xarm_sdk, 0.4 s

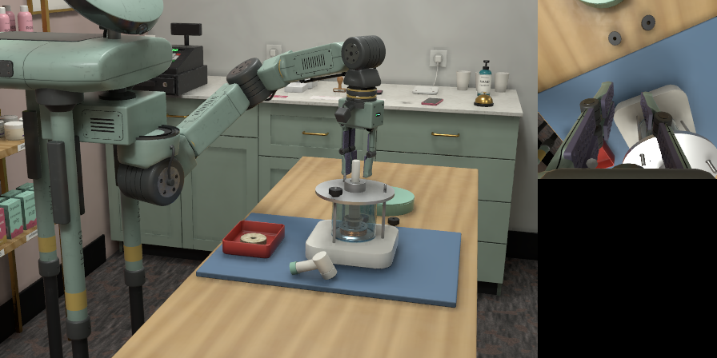R 667 102 152, 0 0 -100, 92 -39 0, 33. Base. Camera 879 -1408 564, -25 93 -28, 96 26 0
arm.set_servo_cartesian([667.3, 101.8, 152.3, -179.7, -0.2, 66.9])
arm.set_gripper_position(237)
base.move(0.0, 0.0, 0.0)

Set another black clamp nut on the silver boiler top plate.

arm.set_servo_cartesian([671.4, 162.2, 72.5, -179.7, -0.1, 94.5])
